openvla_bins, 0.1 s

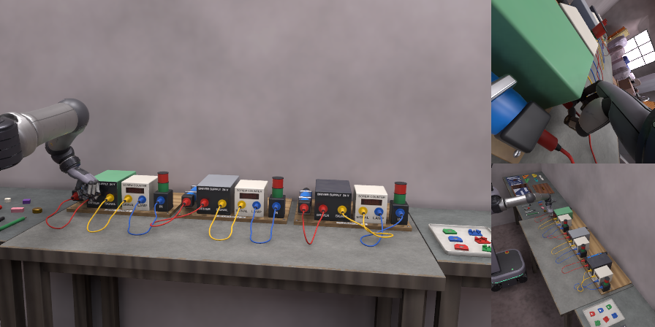R -494 121 1594, -2 99 15, 97 5 -23, 0, tips 12 34 89, 15 46 93, 6 38 52, -8 36 47. Base. Camera 469, 1 -98 -19

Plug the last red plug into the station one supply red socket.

129 128 126 128 128 128 0 128 128 128 128 128 128 128 128 128 128 128 128 128 128 128
